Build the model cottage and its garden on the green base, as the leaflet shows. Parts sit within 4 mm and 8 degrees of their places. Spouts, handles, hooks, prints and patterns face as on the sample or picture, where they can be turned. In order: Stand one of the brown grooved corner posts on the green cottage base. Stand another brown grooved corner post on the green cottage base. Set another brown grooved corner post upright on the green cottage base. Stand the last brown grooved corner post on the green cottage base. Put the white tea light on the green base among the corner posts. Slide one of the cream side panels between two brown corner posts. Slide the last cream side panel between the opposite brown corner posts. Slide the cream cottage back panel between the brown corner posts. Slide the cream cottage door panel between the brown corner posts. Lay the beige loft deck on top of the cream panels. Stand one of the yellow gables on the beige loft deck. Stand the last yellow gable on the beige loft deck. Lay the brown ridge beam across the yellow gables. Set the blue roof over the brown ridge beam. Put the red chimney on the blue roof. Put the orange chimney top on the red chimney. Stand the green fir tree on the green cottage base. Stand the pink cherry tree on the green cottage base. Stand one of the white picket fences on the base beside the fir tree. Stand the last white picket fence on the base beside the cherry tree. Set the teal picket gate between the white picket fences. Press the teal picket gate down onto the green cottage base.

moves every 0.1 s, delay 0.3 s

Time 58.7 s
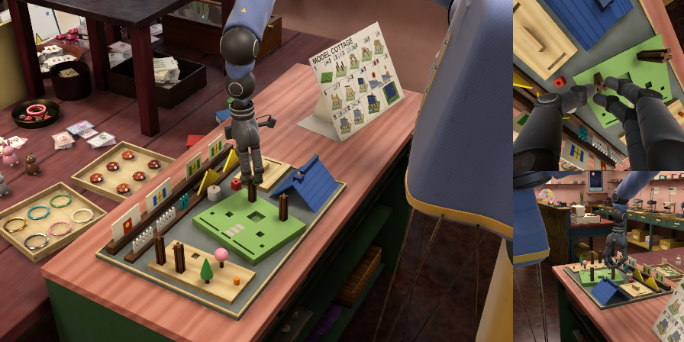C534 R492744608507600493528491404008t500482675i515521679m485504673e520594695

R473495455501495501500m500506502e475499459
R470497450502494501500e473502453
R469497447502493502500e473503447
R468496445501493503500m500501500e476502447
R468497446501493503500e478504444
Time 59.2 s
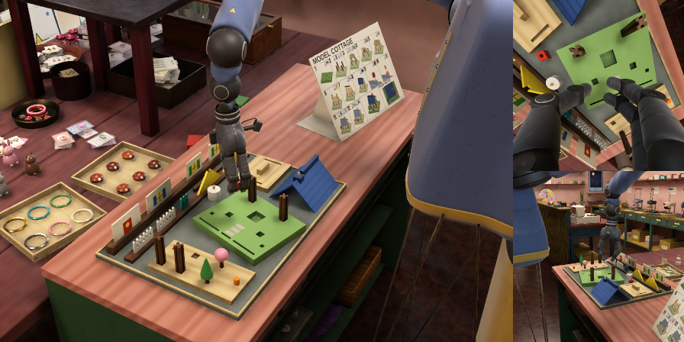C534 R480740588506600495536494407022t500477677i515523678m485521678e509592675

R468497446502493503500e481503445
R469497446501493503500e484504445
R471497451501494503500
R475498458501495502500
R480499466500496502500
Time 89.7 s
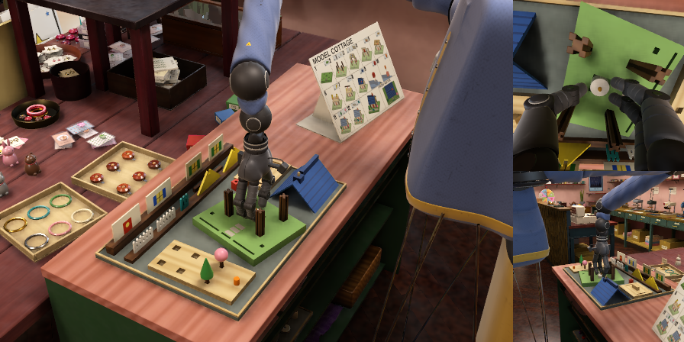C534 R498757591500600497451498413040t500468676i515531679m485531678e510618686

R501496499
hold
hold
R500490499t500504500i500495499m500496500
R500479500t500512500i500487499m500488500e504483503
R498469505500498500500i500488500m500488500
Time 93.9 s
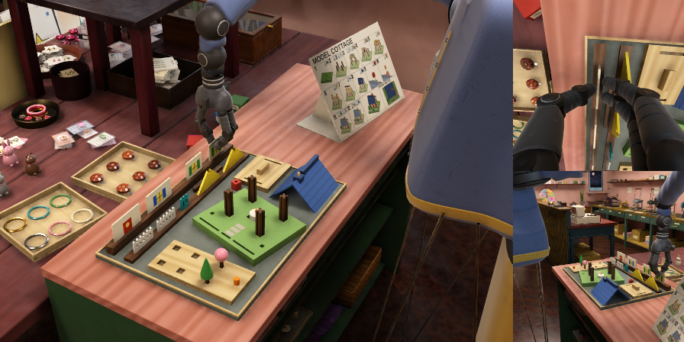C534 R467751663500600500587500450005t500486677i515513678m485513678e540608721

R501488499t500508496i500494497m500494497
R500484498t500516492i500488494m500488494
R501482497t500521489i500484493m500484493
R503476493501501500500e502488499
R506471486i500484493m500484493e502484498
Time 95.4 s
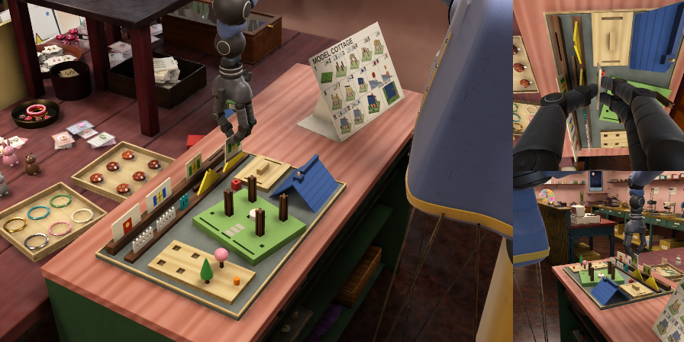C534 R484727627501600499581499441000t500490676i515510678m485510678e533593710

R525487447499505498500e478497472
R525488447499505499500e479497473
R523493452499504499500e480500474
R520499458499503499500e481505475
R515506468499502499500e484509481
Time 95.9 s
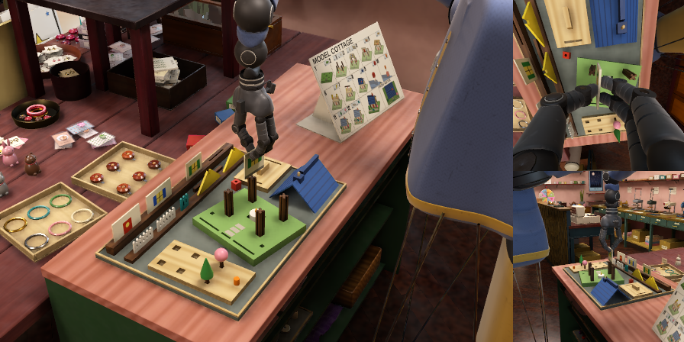C534 R498721599502600498574497433000t500490676i515510678m485510678e521590694

R510511478
R506512488
R503510495
R501505498
hold
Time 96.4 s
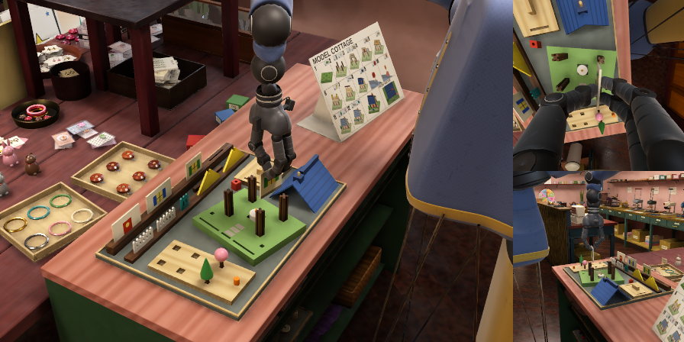C534 R507723581503600496571495430000t500490676i515510678m485510678e512594682

hold
hold
R501500499499501500500
R501503499
R501505499499501500500
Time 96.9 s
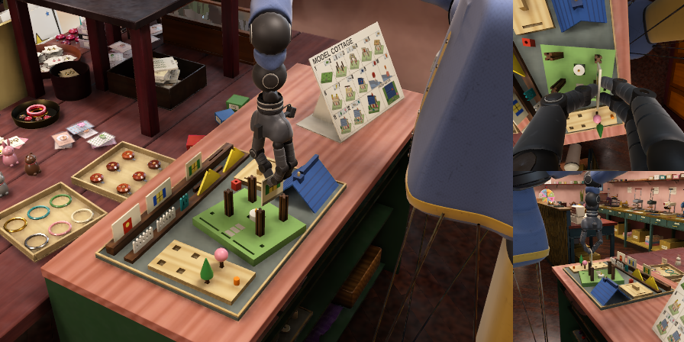C534 R507726580503600496571495430000t500490676i515510678m485510678e511595682

R501505498
R501504498
R501503498
R501504499
R501505499
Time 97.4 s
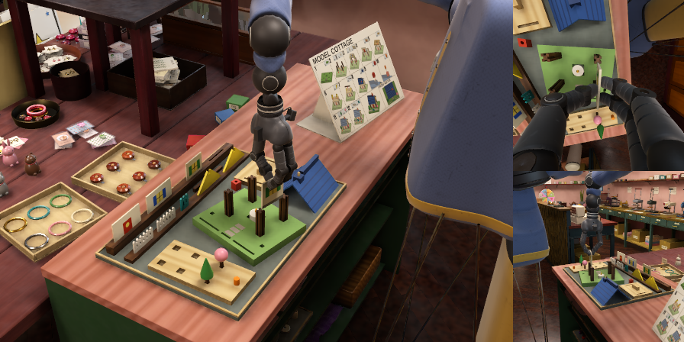C534 R507728580504600494570494429000t500490676i515510678m485510678e511598683

R501504499
hold
hold
R501500498
R500505498
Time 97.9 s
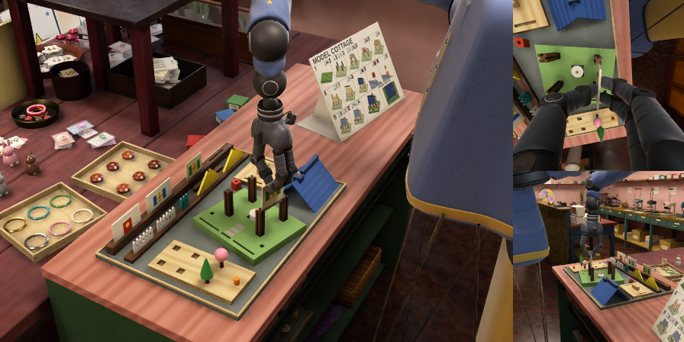C534 R507731580504600494570493429000t500490676i515510678m485510678e511600683

R500511499
R501516499e498512501
R501519499e497514499
R500521499e497517501
R500521499
R501517499
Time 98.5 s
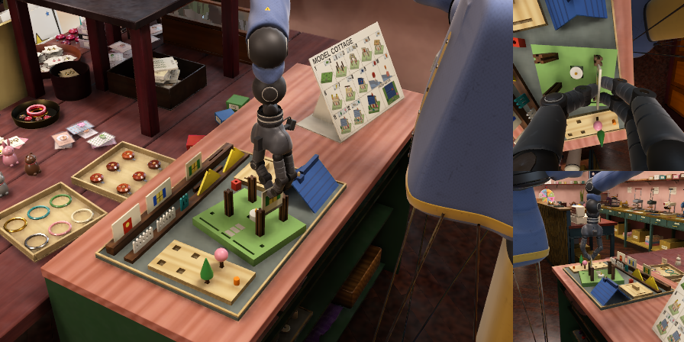C534 R507737580504600494570493429000t500490676i515510678m485510678e509605682

R501513499500499500500
R501509499
R501505499
R501502499
hold
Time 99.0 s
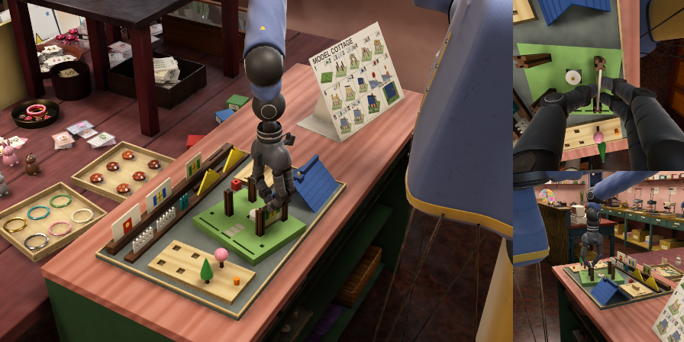C534 R507747580504600494571493430000t500490676i515510678m485510678e508613682

hold
R501501499t500509496i500492497m500491497
R501500499t500499500i500499500m500499500
Rt500499500i500501500m500501500
R501498499t500498500i500503500m500503500
R501493499t500497500i500504500m500504500
R500485499t500494500i500506500m500506500
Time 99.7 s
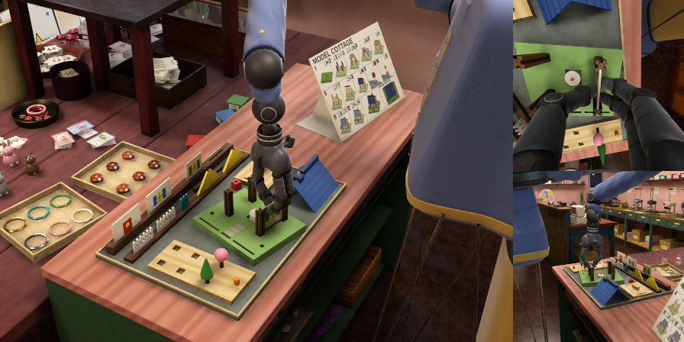C534 R507747580504600494571493430001t500488676i515511678m485511678e508613682

R497476502t500494500
R492472508e510476510
R483476518500498501500
R473482528501497501500
R466491536501496500500
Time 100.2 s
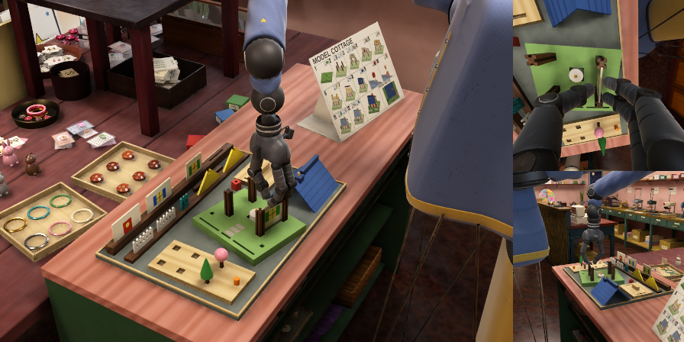C534 R505738582504600494571493430014t500481676i515517678m485517678e510605684

R463498539501494500500e517494522
R463504540501494501500e514497517
R463506539502494502500e512499516
R463506539502494502500e510502514
R463507540502494502500e508503511
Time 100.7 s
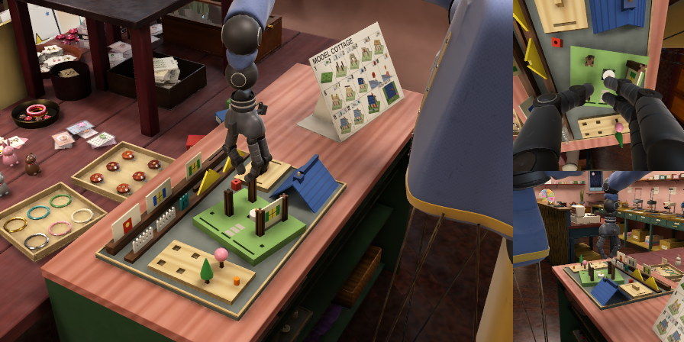C534 R487735602503600496577495436015t500481676i515518678m485518678e519600696

R462507540501494502500e507502509
R463507539501494502500
R467506535502495502500
R471506530502496502500
R477506523
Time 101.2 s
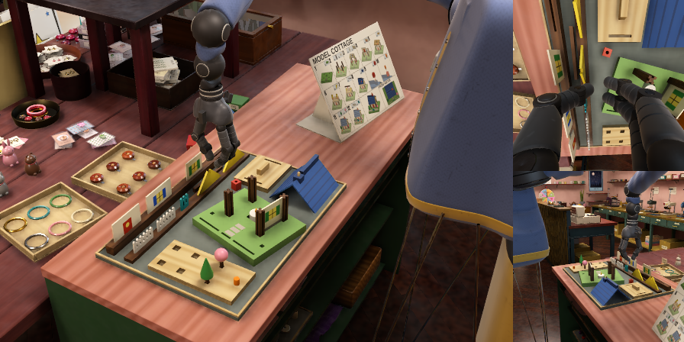C534 R466739625501600498584498446015t500481676i515518678m485518678e524600702

R483506518501498501500
R490506511
R495506505
R499504501
hold
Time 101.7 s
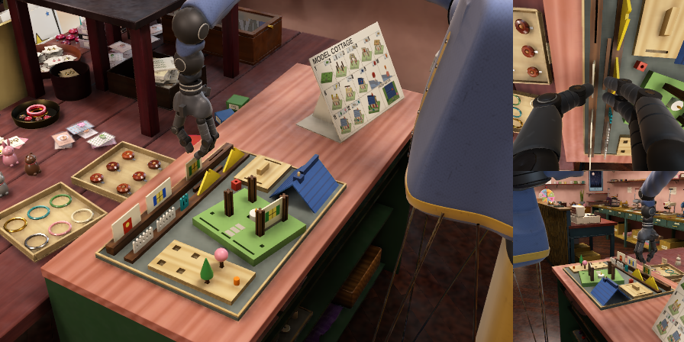C534 R454743638500600499587499450015t500481676i515518678m485518678e524603703

hold
hold
hold
R500504498m500499500e497502497
R500509498t500503499i500498499m500497499
R500511499t500499500i500500501m500499500
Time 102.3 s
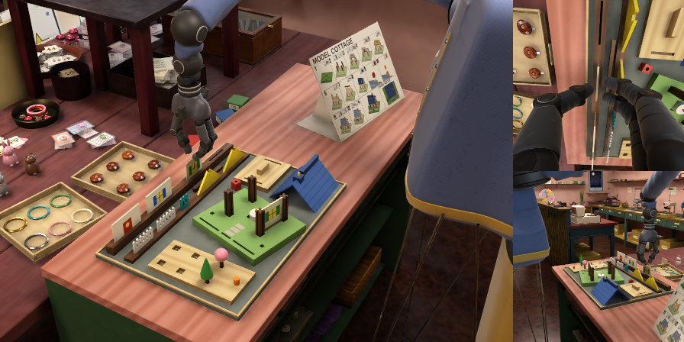C534 R453744638500600499587500450015t500481676i515518678m485518678e524604703

R500511499t500502499i500498499m500498499
R500508499t500505499i500496499m500496499
R501505499t500507498i500494498m500495498
R501502499
Rt500496502i500503501m500504501
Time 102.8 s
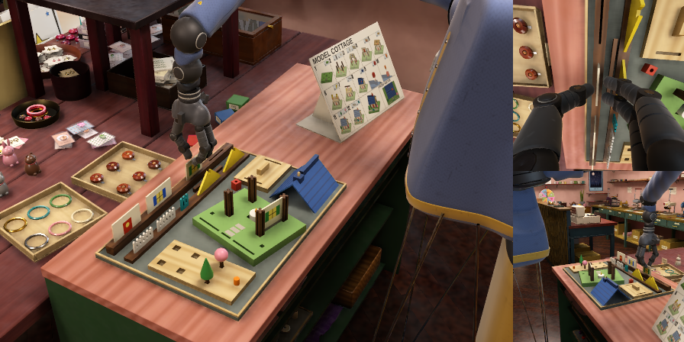C534 R453750638500600499587500450012t500482676i515517678m485516678e522607702

hold
Rt500494502
Rt500498501
hold
hold
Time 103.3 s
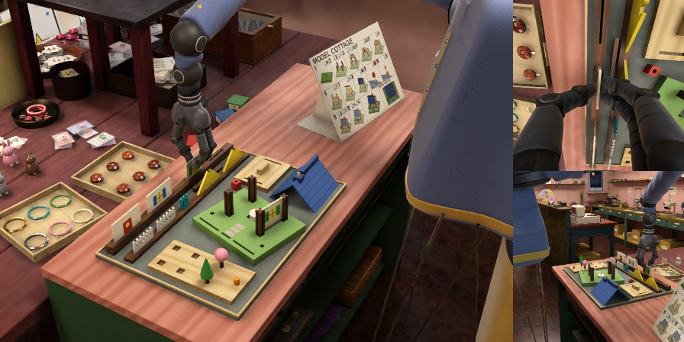C534 R453751638500600499587500450011t500483676i515516678m485516677e522608702

R502498498t500504499i500497500m500497500
Rt500506499i500496500m500496500
R502499498t500505500i500496500m500496500
Rt500504500i500496500m500496500
Rt500501500i500496500m500496500
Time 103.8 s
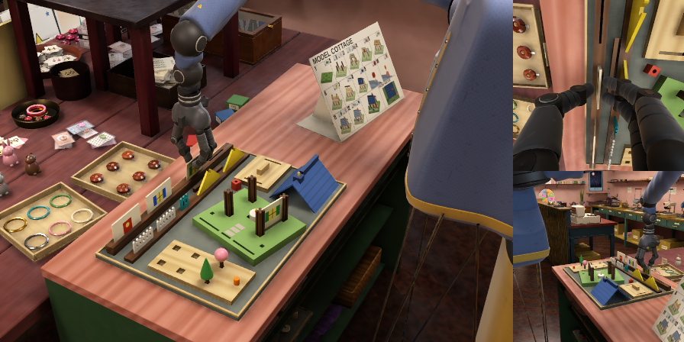C534 R453751638500600499587500450010t500483677i515516678m485516678e522608702

Rt500499500i500495500m500496500
Ri500495500m500495500
Rt500504499i500498499m500498499
Rt500513495i500494497m500494497
R500498499t500520490i500489494m500489494
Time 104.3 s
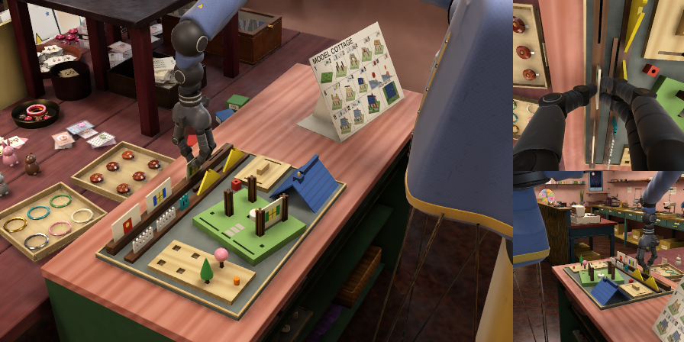C534 R453751638500600499587500450002t500486677i515510678m485510678e522608702

R501493499t500521490i500485493m500486493
R501487499m500485493
R501484498i500485493
R501482497
R504476494500501500500
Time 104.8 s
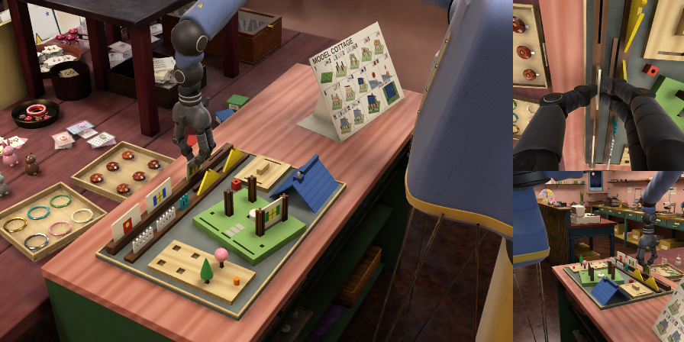C534 R454750638500600499587500450000t500489676i515509678m485509677e523606702

R509472489500502500500e504484500
R517473481500503499500
R524475472499505498500
R530479465498507497500
R533482462498508497500e499497498
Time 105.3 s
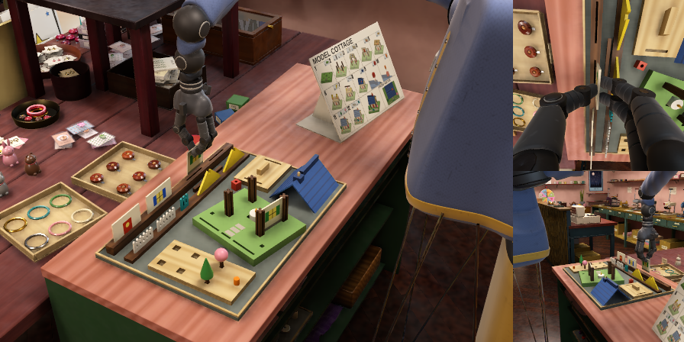C534 R456738635499600499586500448000t500489676i515509678m485509677e525598703

R534485460498508497500e497496495
R534486460498508497500e496499495
R532488463498507498500e496500495
R528490468498506498500
R522493474499505498500
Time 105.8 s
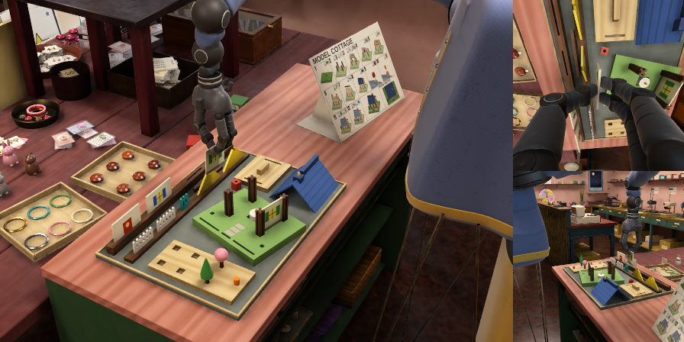C534 R473728616503600496578495437000t500489676i515509678m485509677e524595701

R517496479499503498500
R512500485
R507503492
R504502496
hold
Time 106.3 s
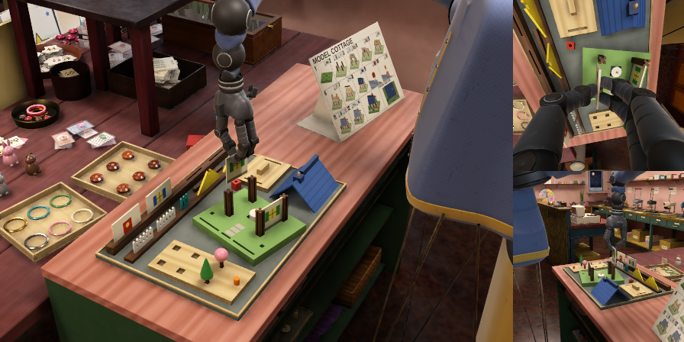C534 R486725601505600494572492431000t500489676i515509678m485509677e522596698

R501499498500501500500
hold
R500499499500500500500
hold
hold
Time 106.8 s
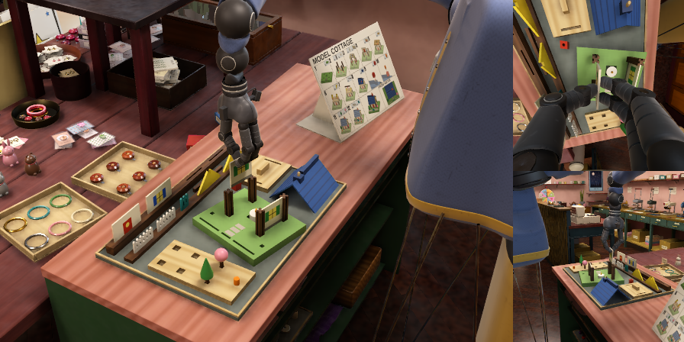C534 R487726600505600493571491430000t500489676i515509678m485509677e521596697

R501501499501500501500
R500503498502499501500
R500504498502499501500
R500504499
R501504499
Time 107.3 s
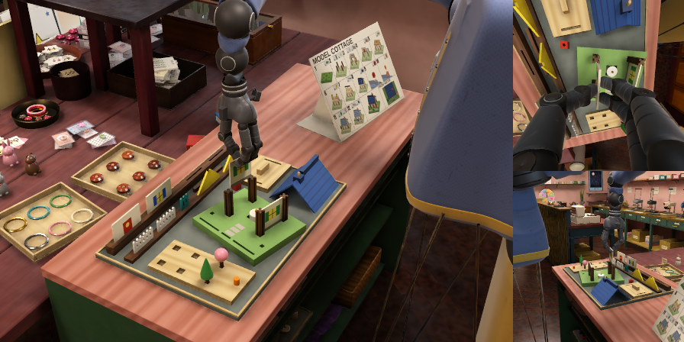C534 R487726600505600494571492430000t500489676i515509678m485509677e521597697

R501504499
R501504499
R501504499
R500503498e500500501
hold
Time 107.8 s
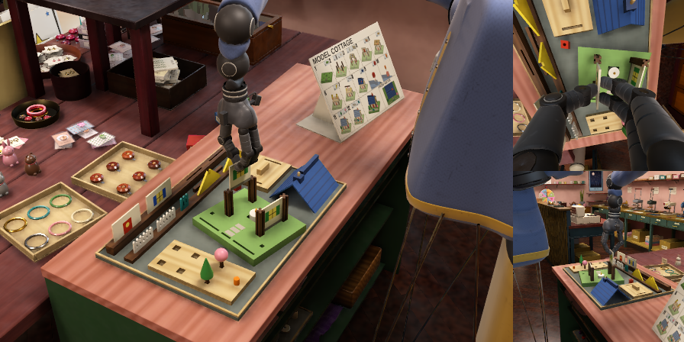C534 R487729600504600495572494431000t500489676i515509678m485509677e520598696

hold
hold
R502504499
R502511499500501500500
R502516498
